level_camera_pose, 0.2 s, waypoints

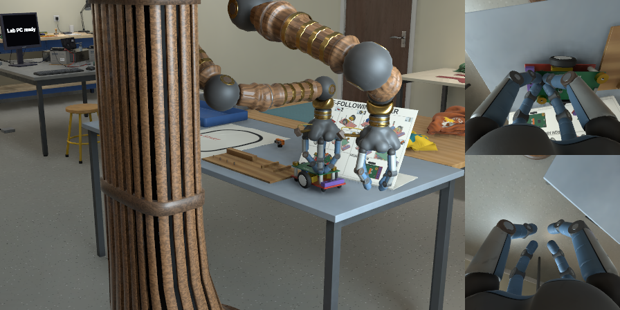R 429 567 1709, 0 100 0, 87 0 50, 38, tips 0 -29 179, 29 0 179, 0 29 179, -29 0 179. L 306 605 1990, 0 100 0, -98 0 21, 10, tips 0 14 179, 15 0 178, 0 -16 179, -15 1 178. Base. Camera 1467, 0 27 96, 100 1 0
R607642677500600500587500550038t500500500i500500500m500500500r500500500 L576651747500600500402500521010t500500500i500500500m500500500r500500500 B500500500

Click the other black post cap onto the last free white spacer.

Rt500500499 L577650747500600500402500521000t500491495i488499493m500513493r511501494
